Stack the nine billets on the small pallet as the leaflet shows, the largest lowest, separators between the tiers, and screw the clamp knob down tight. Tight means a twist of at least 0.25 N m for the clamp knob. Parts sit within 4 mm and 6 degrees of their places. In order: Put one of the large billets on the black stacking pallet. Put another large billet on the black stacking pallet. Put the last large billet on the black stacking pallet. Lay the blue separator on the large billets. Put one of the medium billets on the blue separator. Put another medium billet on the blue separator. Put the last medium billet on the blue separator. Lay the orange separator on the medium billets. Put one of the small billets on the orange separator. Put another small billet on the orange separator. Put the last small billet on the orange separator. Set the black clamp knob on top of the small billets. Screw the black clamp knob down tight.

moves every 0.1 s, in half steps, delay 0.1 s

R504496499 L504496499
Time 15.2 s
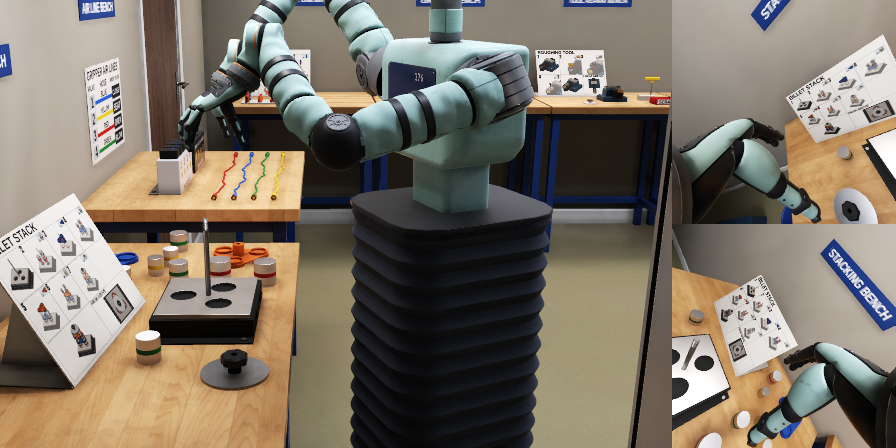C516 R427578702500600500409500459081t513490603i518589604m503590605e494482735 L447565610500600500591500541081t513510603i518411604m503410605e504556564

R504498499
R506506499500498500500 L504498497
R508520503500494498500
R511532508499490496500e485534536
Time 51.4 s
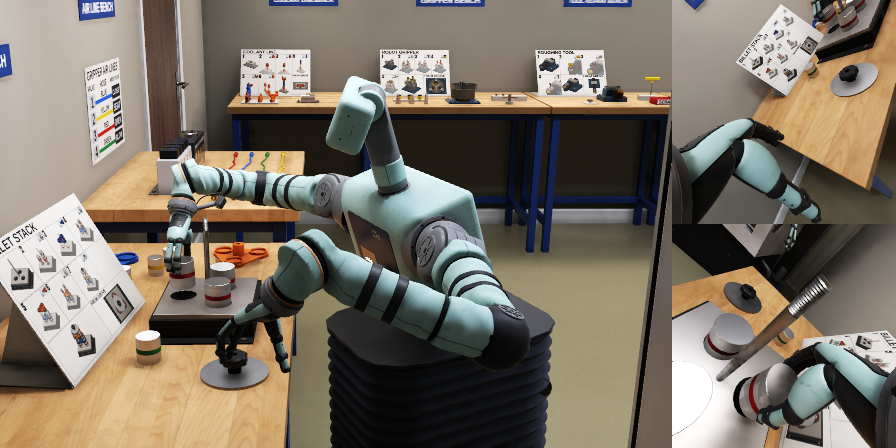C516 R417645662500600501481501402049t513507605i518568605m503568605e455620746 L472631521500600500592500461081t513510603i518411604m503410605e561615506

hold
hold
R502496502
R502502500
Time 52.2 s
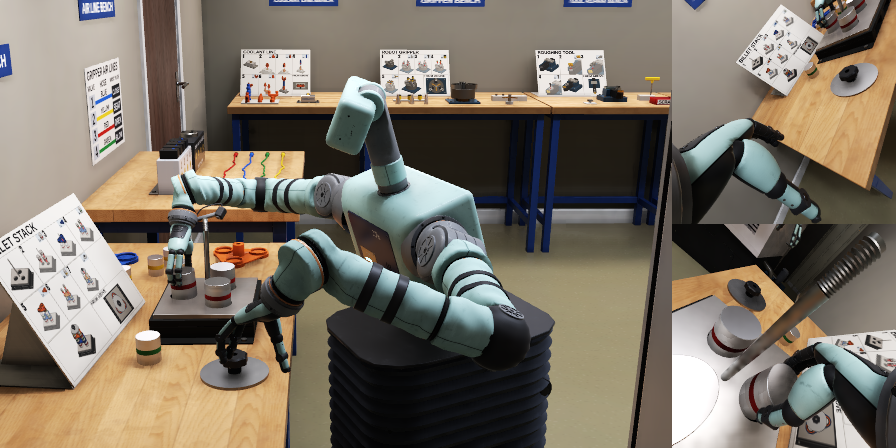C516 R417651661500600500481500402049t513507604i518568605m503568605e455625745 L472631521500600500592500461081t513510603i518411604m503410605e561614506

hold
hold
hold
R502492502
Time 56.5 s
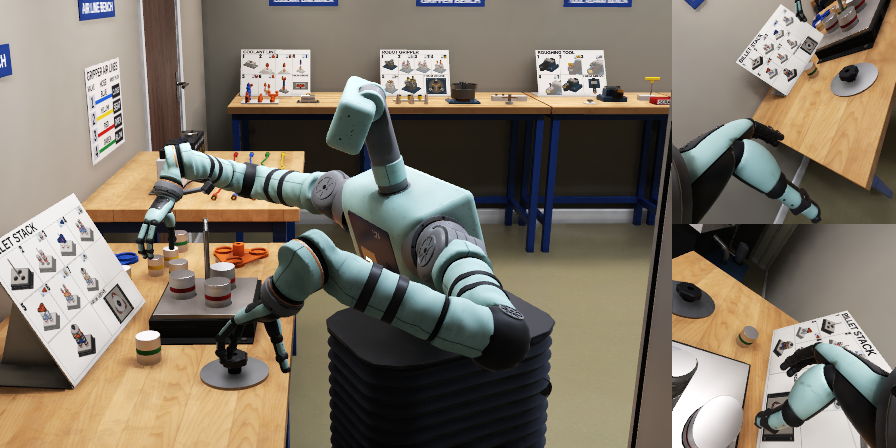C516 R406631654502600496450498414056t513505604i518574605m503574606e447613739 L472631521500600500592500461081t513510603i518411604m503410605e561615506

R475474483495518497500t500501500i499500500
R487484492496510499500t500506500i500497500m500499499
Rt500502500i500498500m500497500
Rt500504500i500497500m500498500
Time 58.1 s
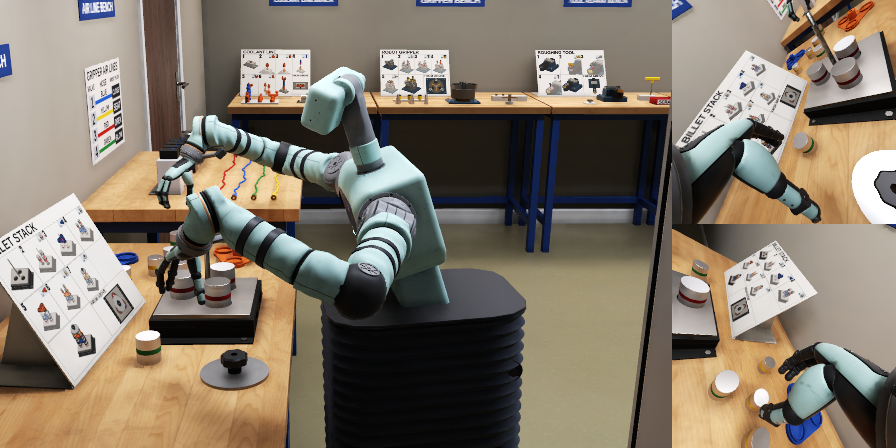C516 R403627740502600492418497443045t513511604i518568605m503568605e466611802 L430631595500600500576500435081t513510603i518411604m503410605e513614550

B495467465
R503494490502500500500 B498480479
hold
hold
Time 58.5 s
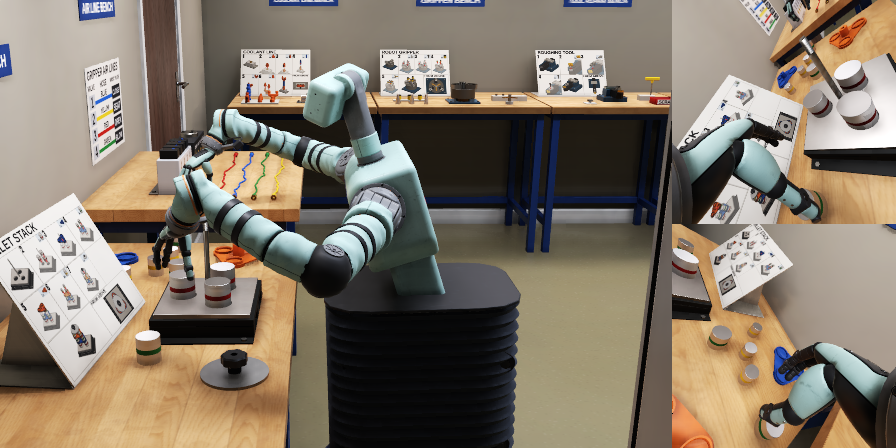C516 R409627766501600491413497450045t513511604i518568605m503568605e479611825 L422631619500600500569500428081t513510603i518411604m503410605e498615570

hold
hold
hold
hold
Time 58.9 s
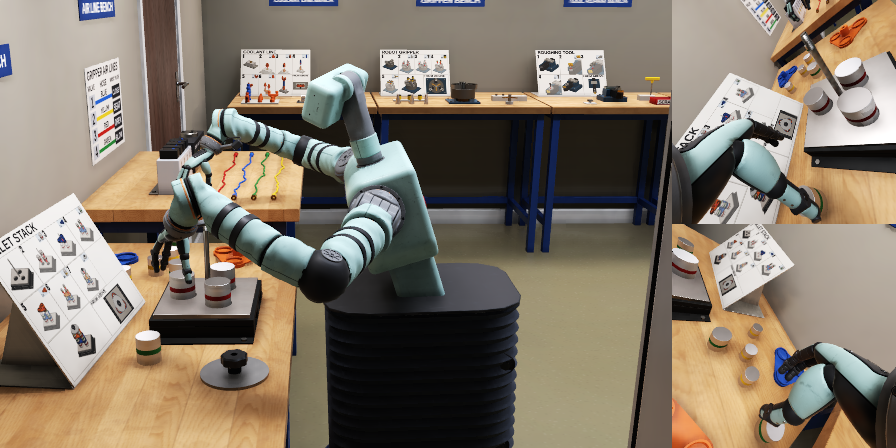C516 R408627765501600492413497450045t513511604i518568605m503568605e479611825 L422631618500600500569500428081t513510603i518411604m503410605e498615570

hold
hold
R477504493496508499500
R450510489491518495500
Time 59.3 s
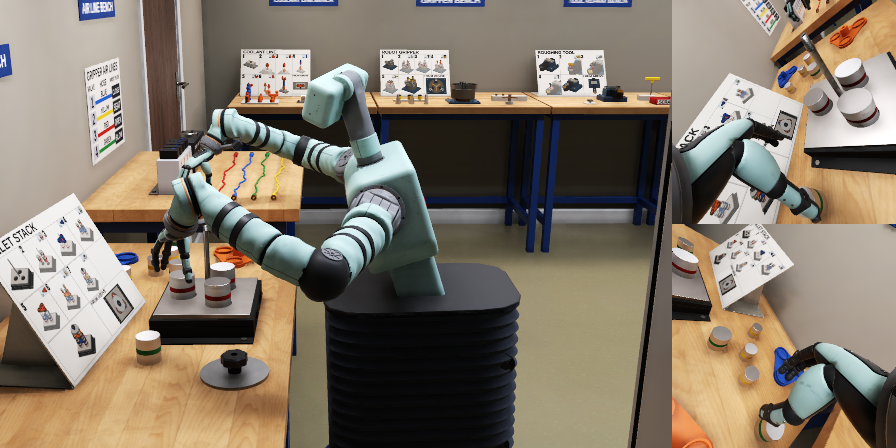C516 R407627765501600492413497451045t513511604i518568605m503568605e479611825 L422631618500600500569500428081t513510603i518411604m503410605e498615570

R429518484487526494500
R415522482483534492500
R408522481479540493500
R406522479477546495500
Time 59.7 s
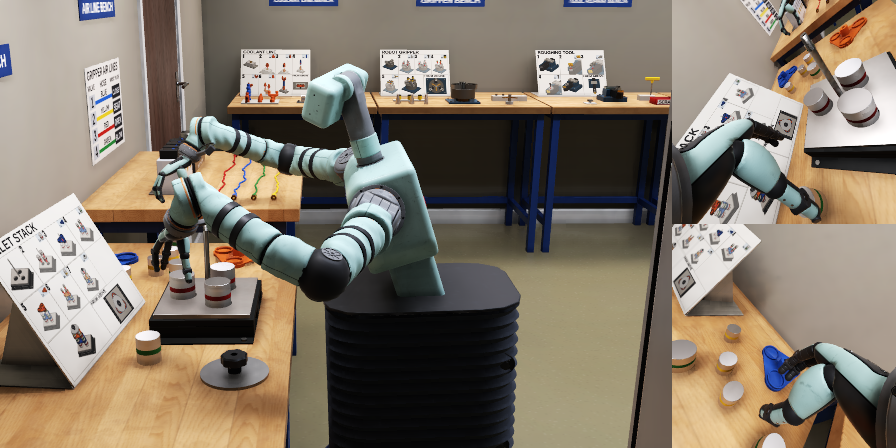C516 R390632761505598479404499472045t513511604i518568605m503568605e469616818 L422631618500600500569500428081t513510603i518411604m503410605e498615570

R410524480474550500500
R412524480472550502500
R410526480474550504500
R410528480477548505500
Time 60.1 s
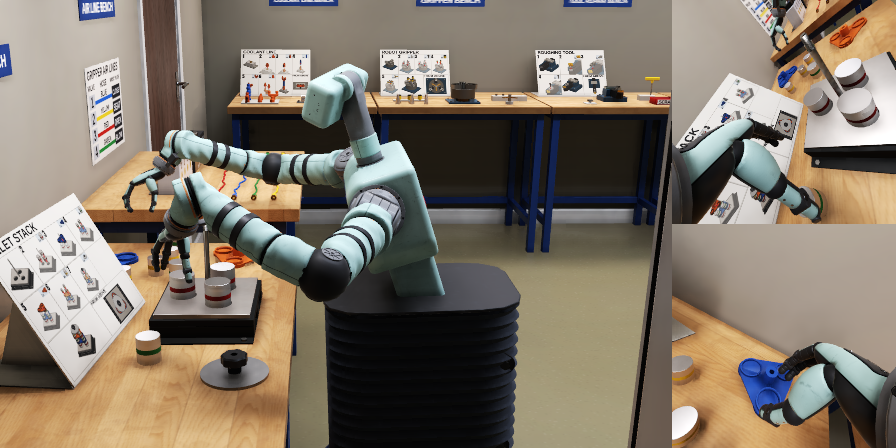C516 R367638755494591458401500513045t513511604i518568605m503568605e456621803 L423631618500600500570500428081t513510603i518411604m503410605e498614570

R416530480479542507500
R427532482483534507500
R443532486487528506500
R460534490489522508500
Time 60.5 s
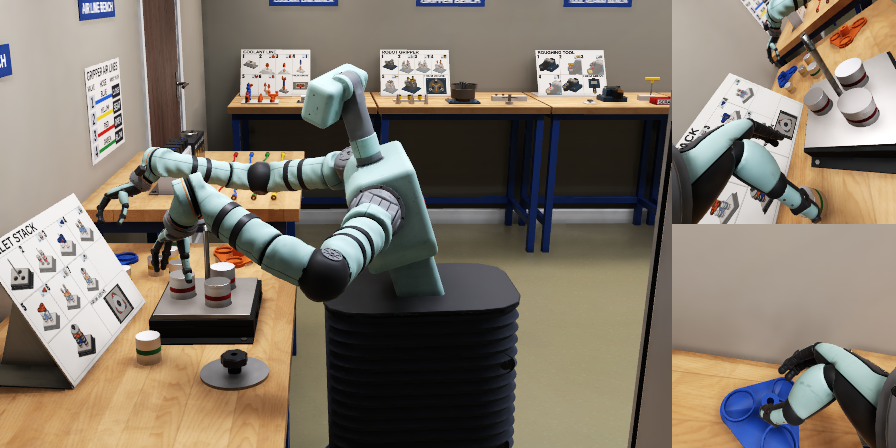C516 R350646751480584449408501538045t513511604i518568605m503568605e449624790 L422631618500600500569500428081t513510603i518411604m503410605e498614570

R479532495
R496528501
R502514502500502502500
R504502501
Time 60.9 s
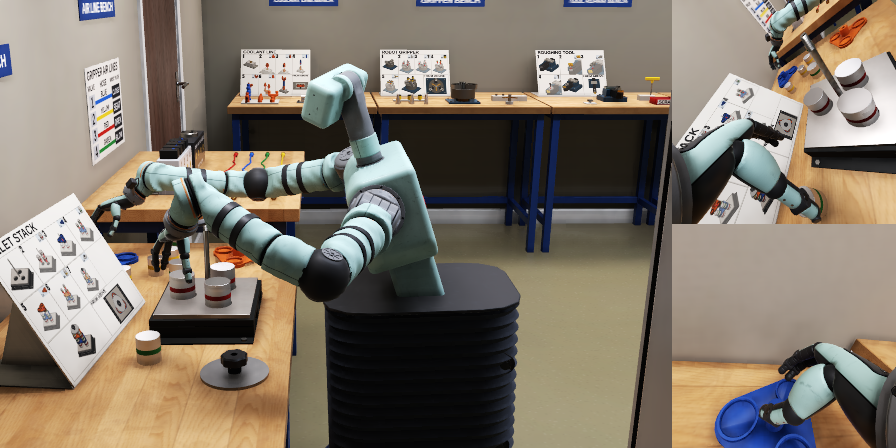C516 R347652750476582448409500542045t513511604i518568605m503568605e449627787 L422631618500600500569500428081t513510603i518411604m503410605e498614570

hold
hold
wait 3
R505496503
hold
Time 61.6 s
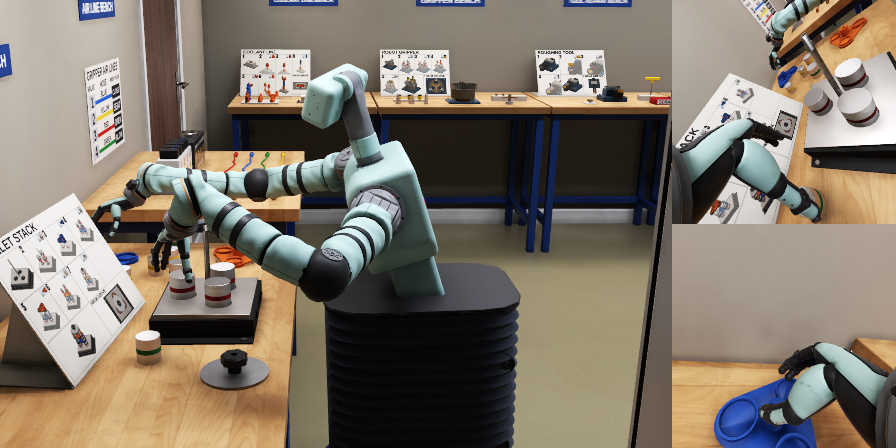C516 R347652750475582448410500543045t513511604i518568605m503568605e449628787 L422631618500600500569500428081t513510603i518411604m503410605e498614570

hold
hold
R505518507t500503500i500498500m500499500
R506538511t500509500i500494500m500497500
R503546508t500503500i500498500m500499500
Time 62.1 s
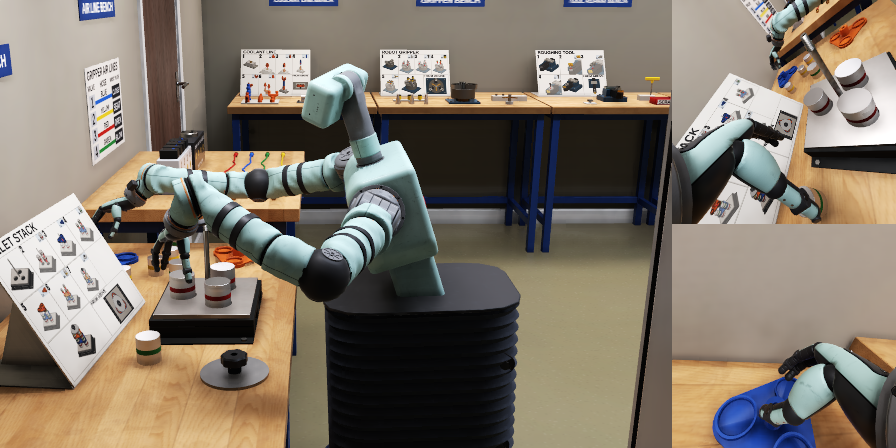C516 R347654751475582448410500543044t513511604i518568605m503568605e450629788 L422631618500600500569500428081t513510603i518411604m503410605e498614570

R503544504t500499500m500499500
R504534501
R504526499
R504512499
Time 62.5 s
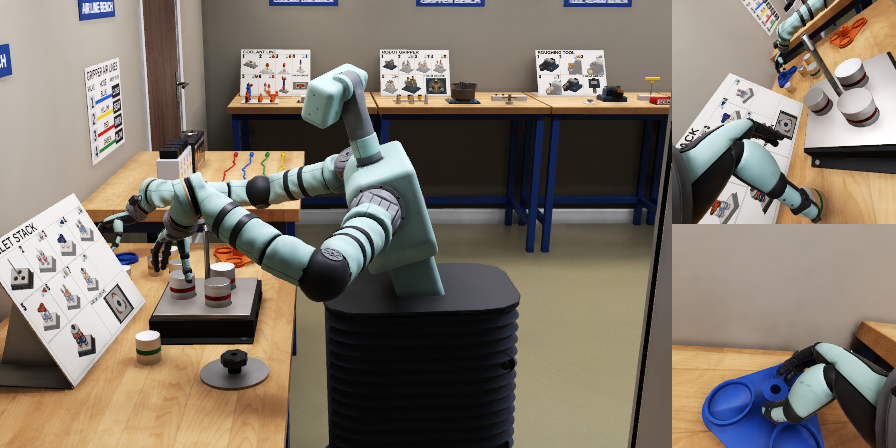C516 R347664752475582448410500543040t513514604i518566605m503566605e451633787 L422631618500600500569500428081t513510603i518411604m503410605e498614570

hold
hold
R502496500500500498500t500503500i500497500m500497500
R502498500t500508500i500492500m500492500
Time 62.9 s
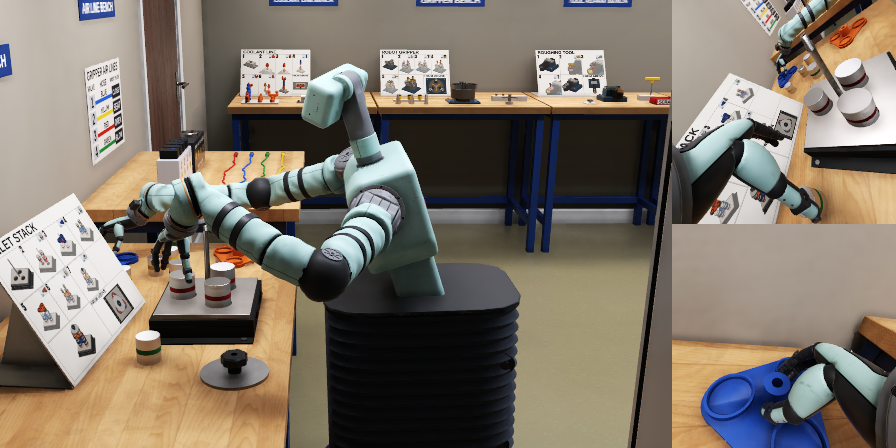C516 R347666752475582448410500543041t513513604i518566605m503566605e451634786 L422631618500600500569500428081t513510603i518411604m503410605e498614570

Rt500512500i500488500m500488500
Rt500511500i500489500m500489500
R504496501t500502499i500499499m500501499
R506492499t500506498i499498498m500502499
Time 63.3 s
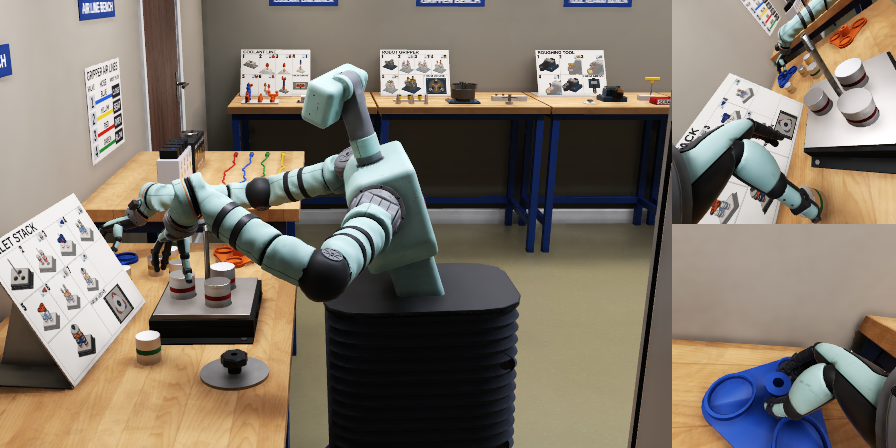C516 R347666751476582448410501543026t513519605i518558606m503557606e451634786 L422631618500600500569500428081t513510603i518411604m503410605e498614570

R509472495t501511497i499495498m500501499
R516446486498498500500m500498499
R533432465498496500500t501510498i500492499m500495499
R549430447500494500500t501510498i500491498
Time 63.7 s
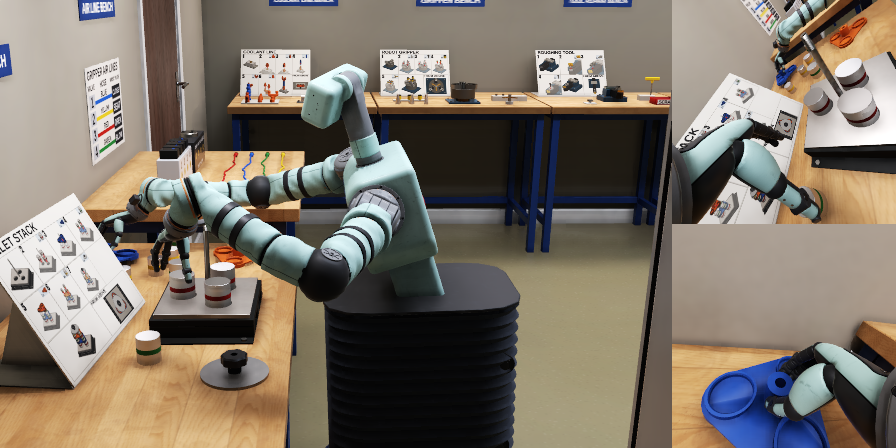C516 R348661750476582448409501542025t512521604i517559605m503559605e451632788 L422631618500600500569500428081t513510603i518411604m503410605e498614570

R556430439500492500500
R556430438500490500500
R556430438500488500500t501511497
R557430435500488498500e492472497
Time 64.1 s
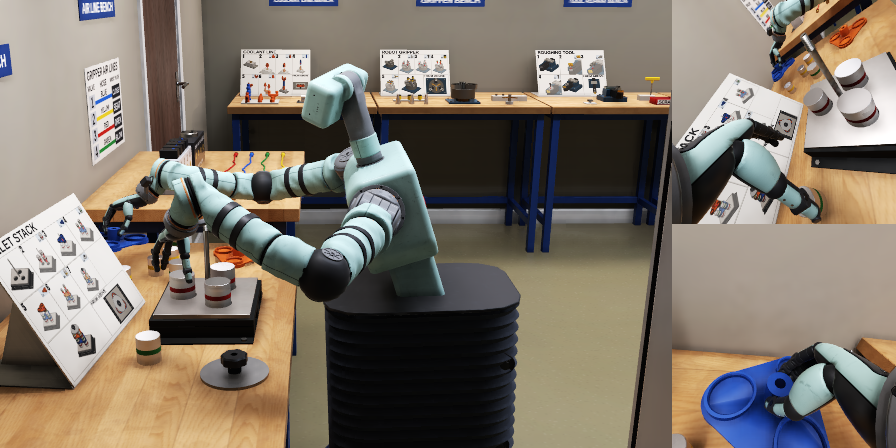C516 R360646737478582447407500538025t512521604i518557605m503558605e452630792 L423631618500600500569500428081t513510603i518411604m503410605e498614570

R559430435500488498500
R559430435500488500500
R559432435498486500500
R559434435498484498500
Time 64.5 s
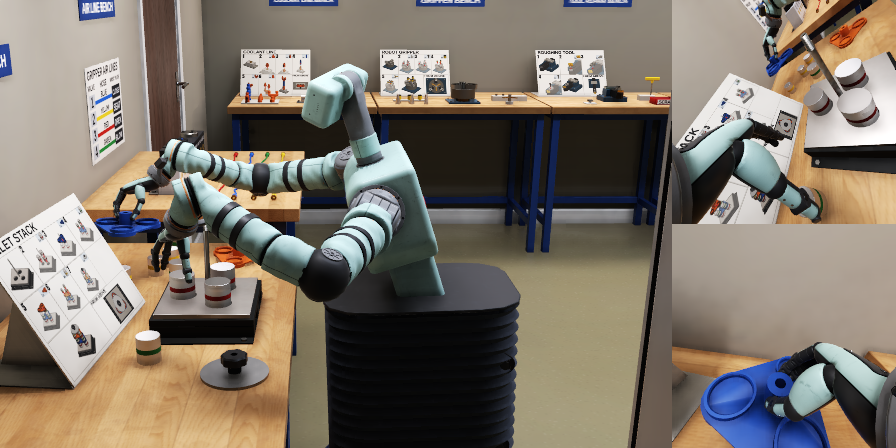C516 R372631723483582446405500530024t512521604i518557605m503558605e450624791 L422631618500600500569500428081t513510603i518411604m503410605e498614570

R559434435500484498500
R561436435500484500500
R563440434500482500500
R565444434500482498500
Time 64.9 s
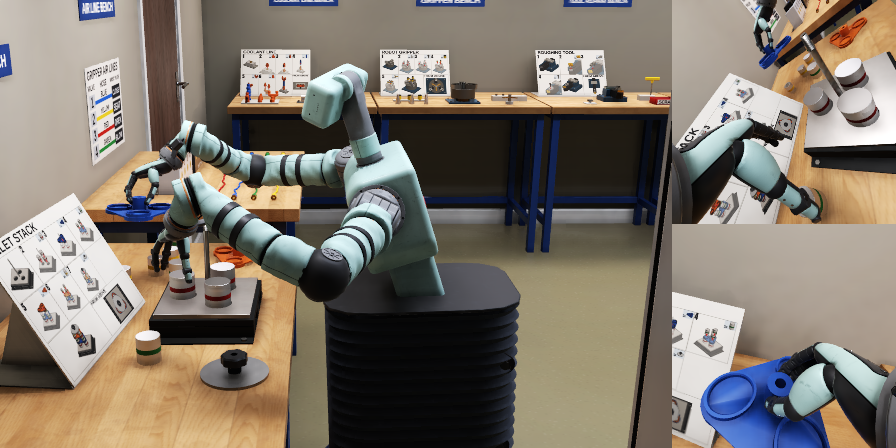C516 R385617708489582444402500519024t512521604i518557605m503558605e447617786 L422631618500600500569500428081t513510603i518411604m503410605e498614570

R567448432500482498500
R569452432500482500500
R573458431500482500500
R575466431498482500500
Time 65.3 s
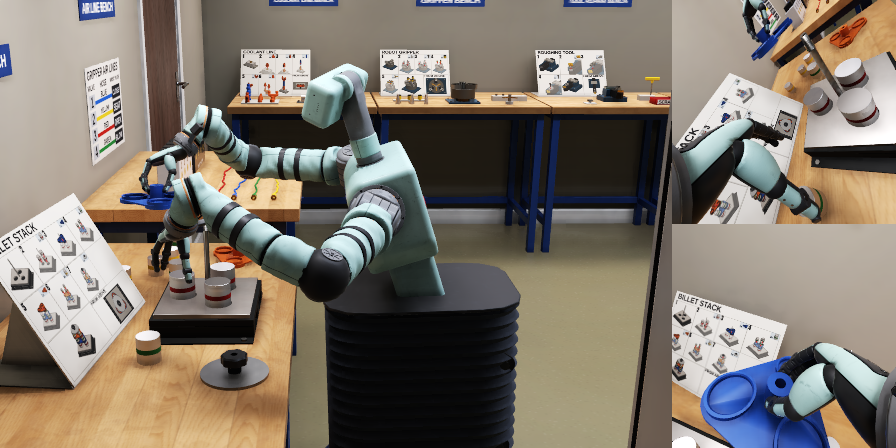C516 R400607692497582443400500505024t512521604i518557605m503558605e444608778 L422631618500600500569500428081t513510603i518411604m503410605e498614570

R575474429498484500500
R575482429500484500500
R575488433500486500500
R570498438500488500500
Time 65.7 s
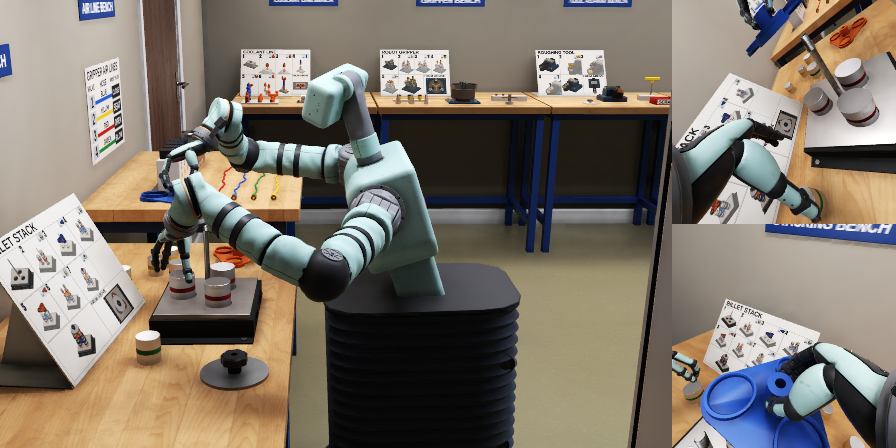C516 R417602676504582443400500493024t512521604i518557605m503558605e442602768 L422631618500600500569500428081t513510603i518411604m503410605e498614570

R559506447500488500500
R547512461498490500500
R527520480t502511498e497524480
R511524494500498498500e499530490
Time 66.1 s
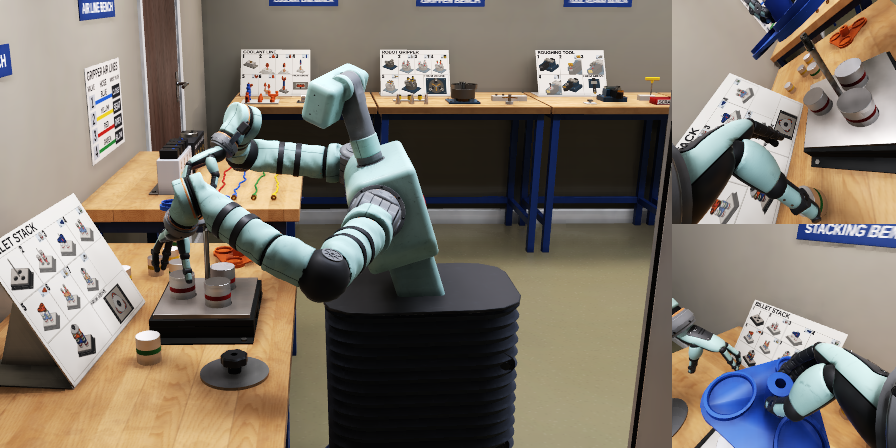C516 R430603663508582444401499484024t512521604i518557605m503558605e442600759 L423631617500600500569500428081t513510603i518411604m503410605e498614570

R504514499e499520496
Re500508500
hold
hold
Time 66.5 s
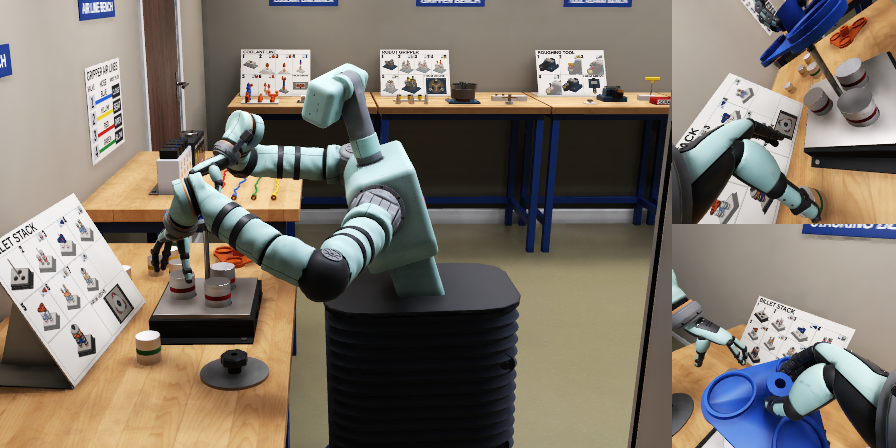C516 R431607662510582444401500484024t513521604i518557605m503558605e441603758 L422631618500600500569500428081t513510603i518411604m503410605e498614570

R503496504
hold
R502498502
R502498502504500501500
R502500500508500501500
R502500500508500501500
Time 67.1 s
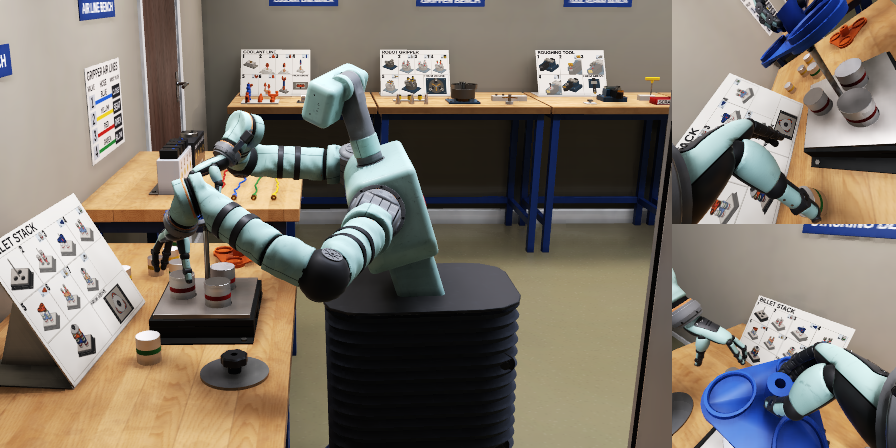C516 R431607662509583445401500484024t513521604i518557605m503558605e441603757 L422631618500600500569500428081t513510603i518411604m503410605e498614570

R502508502506500501500
R502526502
R502544502
R503558504
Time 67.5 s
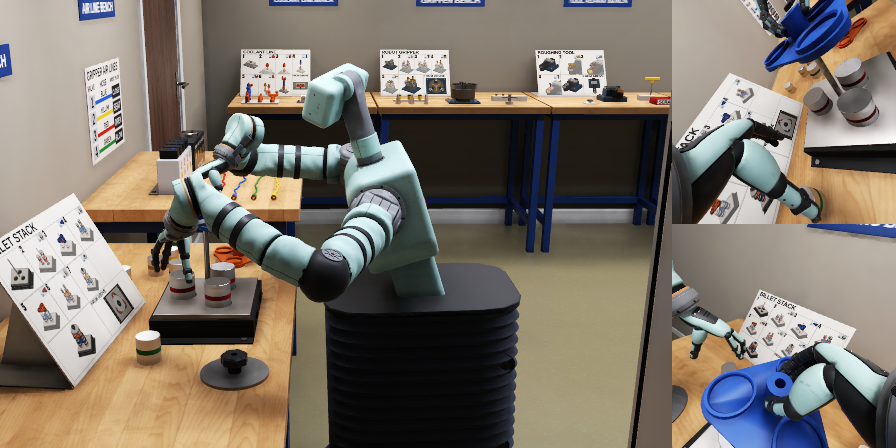C516 R431611662509585449401501484024t513521604i518557605m503558605e441603756 L423631617500600500569500428081t513510603i518411604m503410605e498614570

R503564504
R502564502
R502562502
R502558502
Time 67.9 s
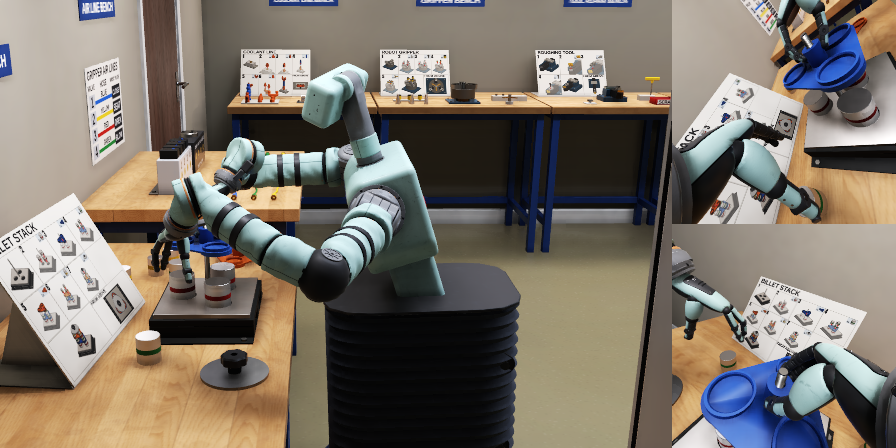C516 R431628662509585449401501484024t513521604i518557605m503558605e442616759 L422631618500600500569500428081t513510603i518411604m503410605e498614570

R503548504
R503536504
R502522502
hold
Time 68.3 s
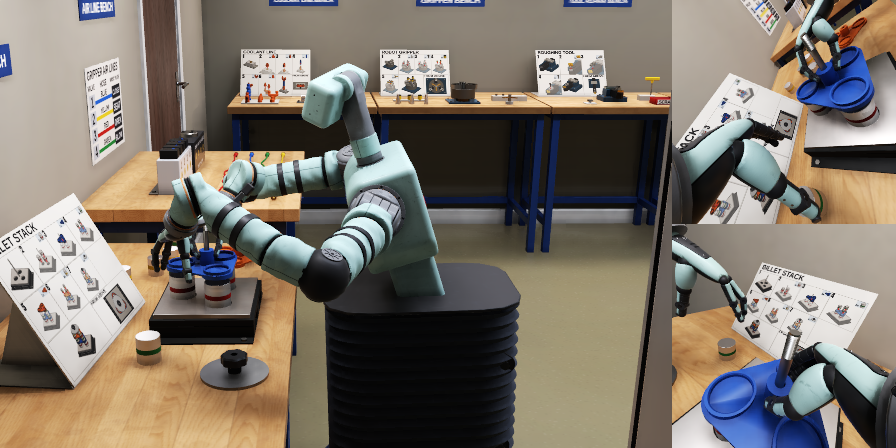C516 R431638662509585449401501484024t513521604i518557605m503558605e443623760 L422631618500600500569500428081t513510603i518411604m503410605e498614570

hold
hold
hold
R502498502502500500500
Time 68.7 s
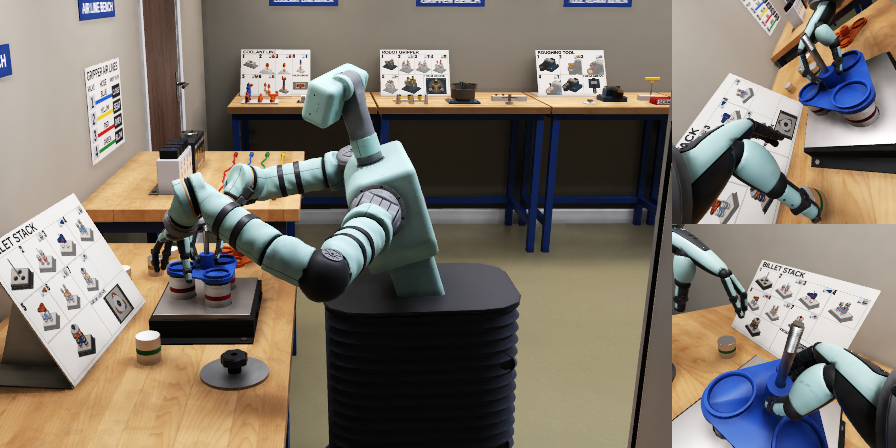C516 R431639662509585449401501484024t513521604i518557605m503558605e443623760 L422631618500600500569500428081t513510603i518411604m503410605e498614570

R502500502504500499500
R502504502
R502510502
hold
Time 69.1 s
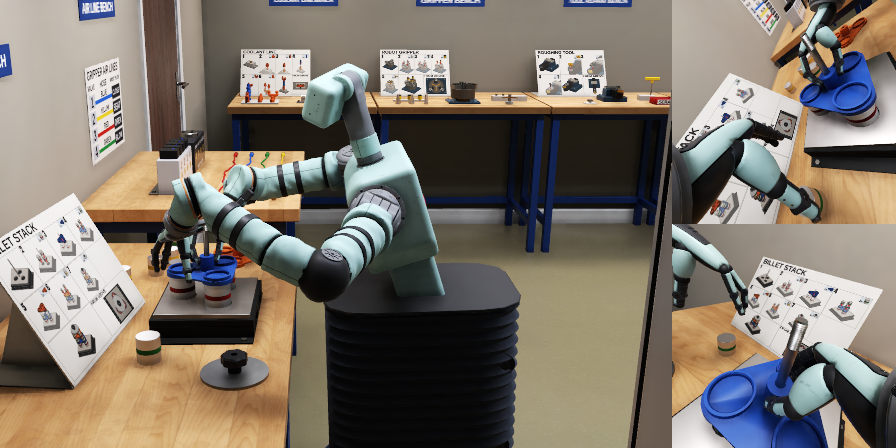C516 R431640662509586450401501484024t513521604i518557605m503558605e443623759 L422631617500600500569500428081t513510603i518411604m503410605e498614570

R503500504
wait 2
Rt500509498i499494499m500497499
Rt500503500i500498500m500499500
Rt500499500i500501500m500501500
Rt500499500i500501500m500501500
Rt500498500i500502500m500502500
Rt500498500i500502500m500503500
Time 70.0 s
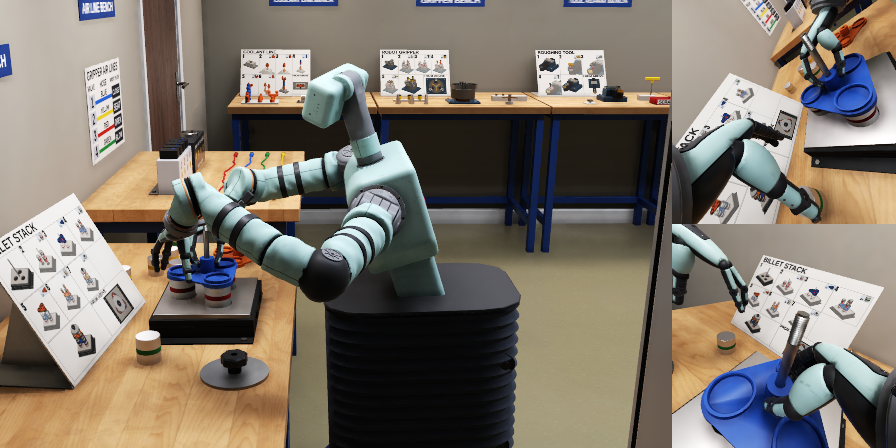C516 R431641662509586450401501484028t513519605i518559605m503559605e443624759 L422631618500600500569500428081t513510603i518411604m503410605e498614570

Rt500494500i500506500m500506500
Rt500494500i500506500m500506500
hold
hold
